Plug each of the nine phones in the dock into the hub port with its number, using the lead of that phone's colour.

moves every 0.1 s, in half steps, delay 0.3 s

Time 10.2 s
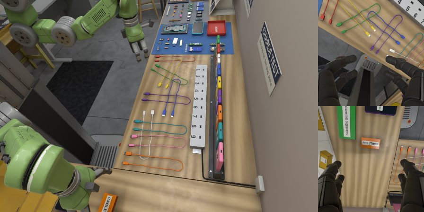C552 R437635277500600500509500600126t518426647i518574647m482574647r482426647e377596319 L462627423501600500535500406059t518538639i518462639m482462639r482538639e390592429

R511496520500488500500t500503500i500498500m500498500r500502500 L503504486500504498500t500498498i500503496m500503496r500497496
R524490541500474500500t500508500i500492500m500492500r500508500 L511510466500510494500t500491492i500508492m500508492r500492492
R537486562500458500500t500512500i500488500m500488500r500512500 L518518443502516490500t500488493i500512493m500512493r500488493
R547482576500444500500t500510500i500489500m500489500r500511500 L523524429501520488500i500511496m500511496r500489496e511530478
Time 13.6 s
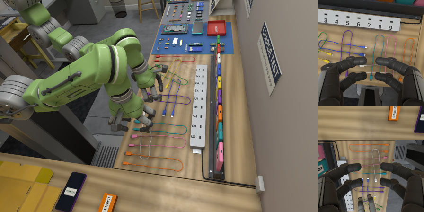C552 R465624324500600500401500517036t518474631i518526631m482526631r482474631e392584329 L481642370525597497489500401015t518516631i518484630m482484630r482516630e403605410

hold
hold
hold
hold
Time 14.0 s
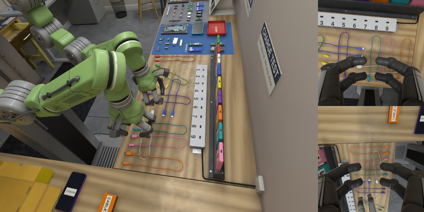C552 R465624322500600500402500518036t518474631i518526631m482526631r482474631e392586329 L481642368525597497488500401015t518516631i518484630m482484630r482516630e403605409

hold
hold
hold
R496498502
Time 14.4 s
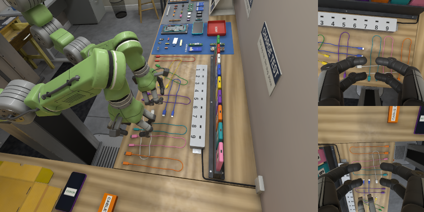C552 R465624322500600500402500518036t518474631i518526631m482526631r482474631e392586329 L481642368524597497488500401015t518516631i518484630m482484630r482516630e404605409

R498508500e504510500 L498508502e504508498
R500524500e504524500 L500524500e504524498
R500538500e502538500 L500540500e502538498
R498548502e502548500 L500548500e500546500
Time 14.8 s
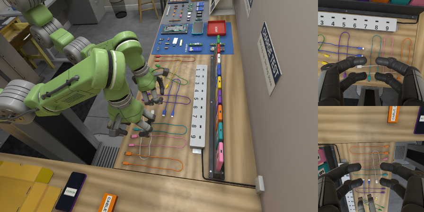C552 R465624322500600500402500518036t518474631i518526631m482526631r482474631e392586329 L481642368525597497488500401015t518516631i518484630m482484630r482516630e403605409

R498554502e500554500 L498554502e500550500
R496552502e502552500 L496550502e500550500
R496546500e502548500 L498544502e502546500
R498542500e502544500 L498542500e502544498
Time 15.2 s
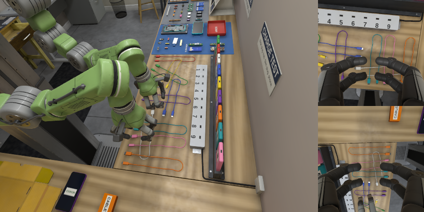C552 R465632322500600500402500518036t518474631i518526631m482526631r482474631e392593329 L481650368524597497488500401015t518516631i518484630m482484630r482516630e403612409

R498540500e504542500 L498540500e502542498
R498538502e502542500 L498540500e502542498
R498540502e502542500 L498538502e502542500
R498532502e504536500 L498532502e504538498
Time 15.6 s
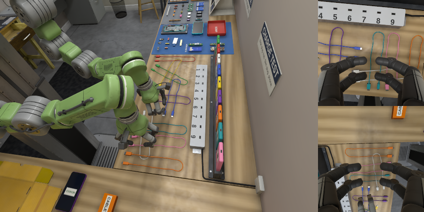C552 R465641322500600500402500518036t518474631i518526631m482526631r482474631e392604329 L481659368525597497488500401015t518516631i518484630m482484630r482516630e403622409

R498518500e504522500 L498518502e504526498
hold
hold
hold
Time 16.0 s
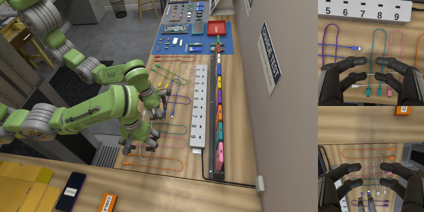C552 R465651322500600500402500518036t518474631i518526631m482526631r482474631e392612329 L481668368525597497488500401015t518516631i518484630m482484630r482516630e403631409

hold
hold
L500516500
L498534500
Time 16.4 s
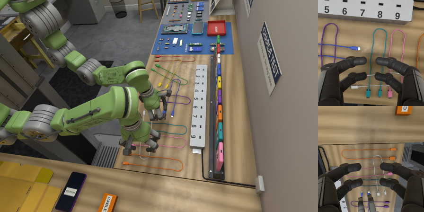C552 R465651322500600500402500518036t518474631i518526631m482526631r482474631e392613329 L481669368525597497488500401015t518516631i518484630m482484630r482516630e404632409

L498550502
L498556502
L498550502
L498536500
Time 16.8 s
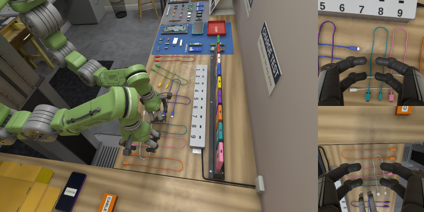C552 R465652322500600500402500518036t518474631i518526631m482526631r482474631e392613329 L481673368524597497488500401015t518516631i518484630m482484630r482516630e403634409

L498518500
hold
hold
hold
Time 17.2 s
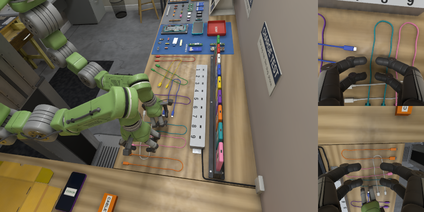C552 R465652322500600500402500518036t518474631i518526631m482526631r482474631e392613329 L481684368524597497488500401015t518516631i518484630m482484630r482516630e402638410

hold
L498510504500492500500
L496520504500486500500
L496530504500486500500
L498532502t500496500i500502500m500502500r500498500
L498522502498496500500t500494500i500505500m500505500r500495500
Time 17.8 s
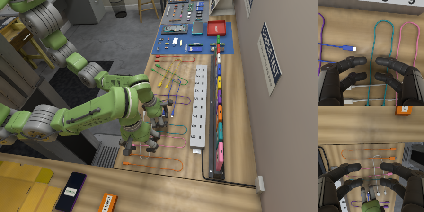C552 R465652322500600500402500518036t518474631i518526631m482526631r482474631e392613329 L481685368525597498490500401015t518516631i518484630m482484630r482516630e401639411

L498508500
L496506502500500500500t500496500i500505500m500504501r500496501
Lt500497500i500505500m500504501r500496501
Lt500497500i500505500m500504501r500496501
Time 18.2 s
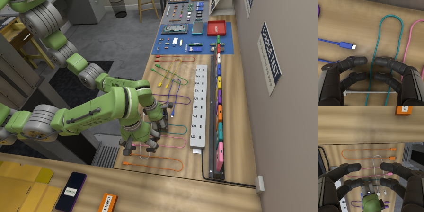C552 R465652322500600500402500518036t518474631i518526631m482526631r482474631e392613329 L481690369525597499497500400010t518512631i518486630m482486630r482514630e401640411

Lt500497500i500505500m500504501r500496501
Lt500496500i500504500m500504501r500496501
Lt500499499i500502499m500501500r500499500
Lt500497498i500506497m500505498r500495498
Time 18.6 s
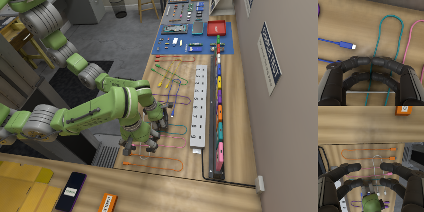C552 R465652322500600500402500518036t518474631i518526631m482526631r482474631e392613329 L481690369525597499497500400000t518508631i518492630m482491630r482509630e401640411

L498506502t500494496i500510494m500508495r500492495
Lt500494496i500510494m500510495r500490495
Lt500494496
Rt500501500 L498500502
Rt500503499i500495499m500495499r500505499 L500482500500500498500
Rt500502500i500499500m500499500r500501500 L504456500500502496500
Rt500504499i500494498m500494498r500505498 L514424497500504494500
